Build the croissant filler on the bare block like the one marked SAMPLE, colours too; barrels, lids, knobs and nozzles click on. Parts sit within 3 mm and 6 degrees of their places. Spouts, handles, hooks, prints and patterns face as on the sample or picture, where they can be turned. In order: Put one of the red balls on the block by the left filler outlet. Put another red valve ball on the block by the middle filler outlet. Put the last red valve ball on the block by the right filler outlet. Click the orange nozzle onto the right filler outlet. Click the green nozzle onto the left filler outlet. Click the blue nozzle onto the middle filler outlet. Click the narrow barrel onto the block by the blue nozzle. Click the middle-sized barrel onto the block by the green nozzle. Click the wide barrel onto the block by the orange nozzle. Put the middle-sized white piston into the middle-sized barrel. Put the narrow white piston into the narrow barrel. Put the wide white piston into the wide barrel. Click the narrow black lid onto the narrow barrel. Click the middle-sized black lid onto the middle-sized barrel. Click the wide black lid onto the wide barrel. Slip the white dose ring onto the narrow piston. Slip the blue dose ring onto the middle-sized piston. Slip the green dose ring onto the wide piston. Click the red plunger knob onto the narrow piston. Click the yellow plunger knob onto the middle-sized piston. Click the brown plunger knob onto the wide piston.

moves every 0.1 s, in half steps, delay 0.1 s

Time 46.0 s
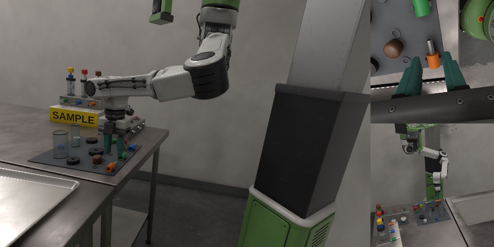C514 R448583417500600500599500488035e516506373

hold
R500514502
R500530502500498500500
R500548502
R500554500
R500546500
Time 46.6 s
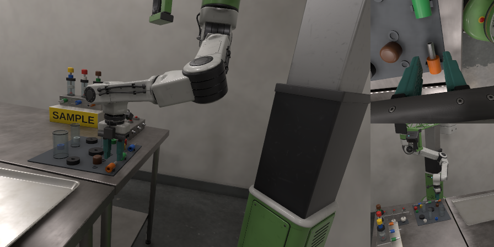C514 R448591418500600500599500489035e516511376

R500528500
R500514500
hold
hold
hold
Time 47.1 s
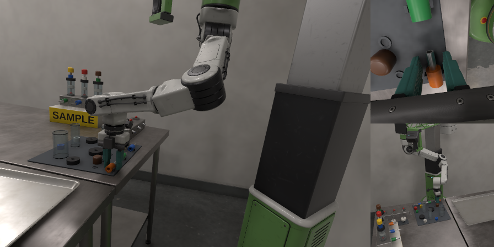C514 R448596418500600500599500489035e516513377

R500498500498500500475
hold
R500500500500500500500
hold
hold
hold
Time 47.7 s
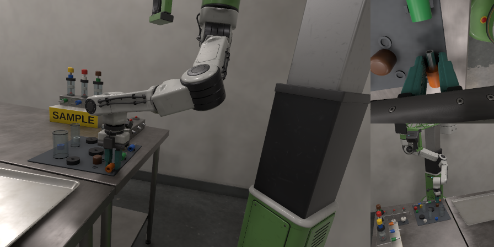C514 R448596418500600500599500489022e515513377

R500490500
R500476500e498482492
R502462510
R505454526500502500500
R507460548500508500500
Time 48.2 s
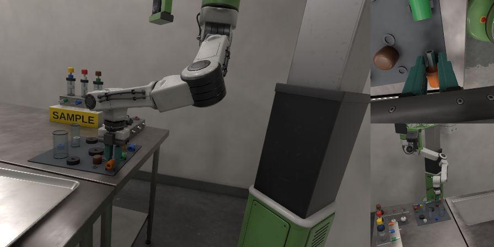C514 R448591419500600500599500489022e515509375

R508474572500514500500
R512488592500520500500
R514492602500526500500
R514490608500534500500e427512526
R516492610500540500500e417510532
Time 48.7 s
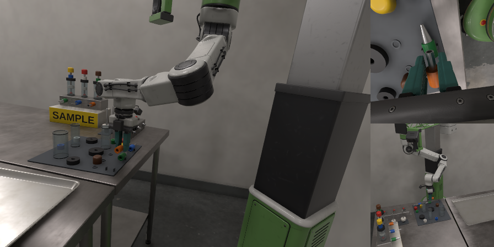C514 R451585441500600500596500471022e502512380

R516492610500542500500
R516492608502544498500
R514490608502544500500
R514490610500544500500
R514490610500544500500
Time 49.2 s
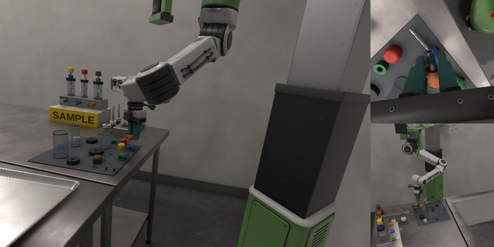C514 R455583470500600500577500437022e479516394

R516492610500544500500e414510586
R516494608502544500500e420506592
R514496608502544500500
R514500608500544500500
R516504610500544500500
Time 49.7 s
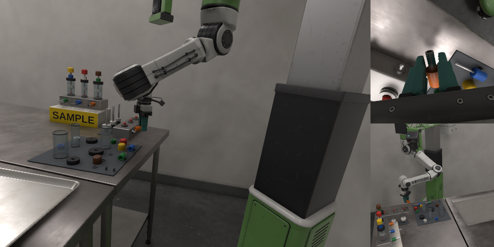C514 R458582499500600500546500411022e458519419

R516510610502544500500
R514516608502544502500
R514520606502542502500e470498613
R514522606502538500500
R512522596502532500500
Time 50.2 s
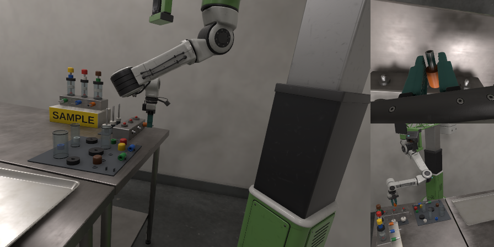C514 R462585528500600500508500400022e449520450

R510520582502526500500
R509514560500518500500
R505508540500512502500
R502504522
R500502508502502500500
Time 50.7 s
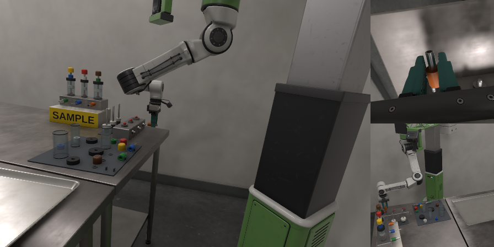C514 R465590545500600500489500401022e449521465

hold
hold
hold
R490506500
R478512502
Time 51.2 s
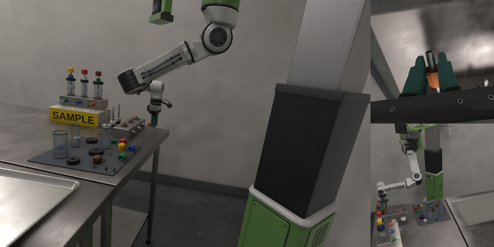C514 R465590546500600500488500401022e449521465

R474510501
R478502502
R480498504e494490504
R478498504
R476500501
